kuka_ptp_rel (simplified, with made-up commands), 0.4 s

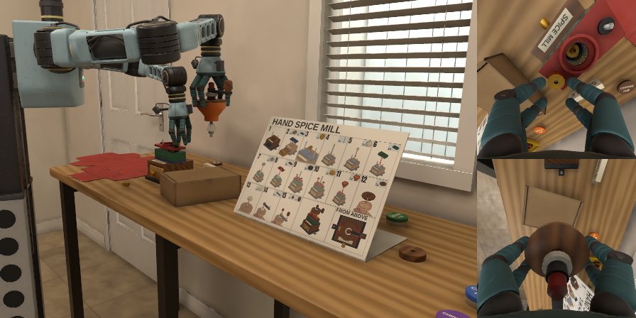R joints 92 40 -79 96 -87 102 -146, 490 -158 302, 0 0 -100, 92 39 0, 76, tips 19 -45 131, 19 47 131, -19 47 131, -19 -45 131. L joints 83 29 -95 105 -102 80 141, 439 48 154, 8 -4 -100, 44 90 0, 30, tips 19 23 131, 19 -23 131, -19 -23 131, -19 23 131. Torso joints 819. Base. Camera 148 -1403 406, 32 92 -21, 95 -33 1

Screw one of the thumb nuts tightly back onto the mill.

R: GRIP(61.4)
L: PTP_REL {A1 0.20, A2 0.01, A3 -0.34, A4 0.06, A5 0.92, A6 -1.08, A7 -13.08}
L: GRIP(7.4)
L: SET_thumb({thumb_x 0.0, thumb_y -6.4, thumb_z 0.1})
L: SET_index({index_x 0.0, index_y 7.7, index_z 0.1})
L: SET_middle({middle_x 0.0, middle_y 6.4, middle_z 0.1})
L: SET_ring({ring_x 0.0, ring_y -6.0, ring_z 0.0})
